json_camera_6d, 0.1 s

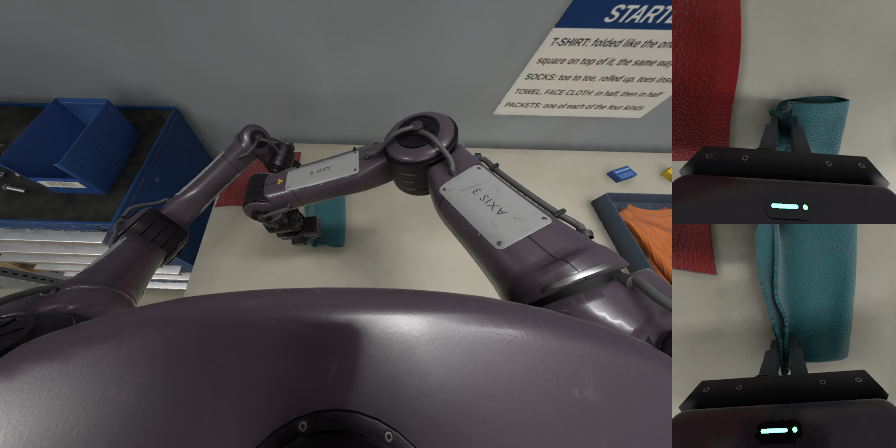R -79 36 693, 20 24 95, 98 -10 -18, 13. L -81 -106 766, 31 28 91, 95 -15 -27, 15. Base. Head 0 63. Camera 658, 0 -45 -89
{"right": {"position": [-0.079, 0.036, 0.693], "rotation": [-0.046, -0.965, 0.259, 0.978, -0.096, -0.184], "gripper": 0.013}, "left": {"position": [-0.081, -0.106, 0.766], "rotation": [-0.056, -0.948, 0.314, 0.950, -0.146, -0.274], "gripper": 0.015}, "base": [0.000, 0.000, 0.000], "head": [-0.001, 1.100]}

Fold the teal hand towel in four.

{"right": {"position": [-0.077, 0.036, 0.695], "rotation": [-0.047, -0.964, 0.262, 0.977, -0.099, -0.187], "gripper": 0.009}, "left": {"position": [-0.080, -0.105, 0.768], "rotation": [-0.056, -0.948, 0.314, 0.952, -0.145, -0.270], "gripper": 0.009}, "base": [0.000, 0.000, 0.000], "head": [0.001, 1.099]}
